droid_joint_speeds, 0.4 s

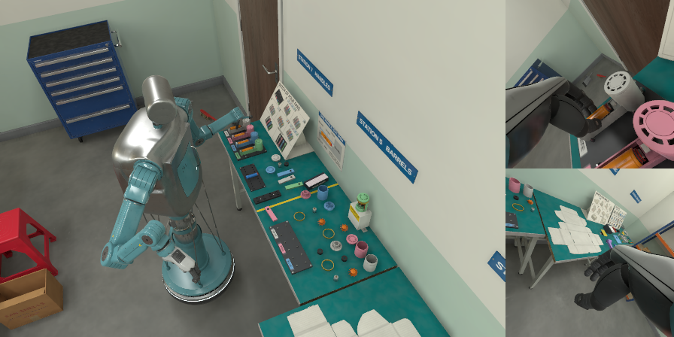R joints -21 50 63 132 59 -101 23, 287 -521 330, 1 0 -100, 91 -42 1, 38, tips 15 20 125, 21 73 125, 4 73 125. L joints -2 18 45 91 -24 -88 75, 185 663 49, -5 8 -100, 50 -86 -9, 12, tips 15 -33 124, 21 -60 125, 5 -61 125. Torso joints 397. Base. Camera 712 -1126 1536, -17 68 -71, 98 17 -7

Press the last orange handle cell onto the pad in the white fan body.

[0.00, 0.00, 0.00, 0.00, 0.00, 0.00, 0.00, 0.60, 0.000, 0.000, 0.000, 0.000, 0.000, 0.000, 0.000, 0.000, 0.000, 0.00, 0.00, 0.00, 0.00, 0.00, 0.00, 0.00, 0.89, -0.002, 0.035, 0.010, 0.002, -0.025, 0.008, 0.000, -0.016, 0.005, 0.000, 0.000, 0.000, 0.000]
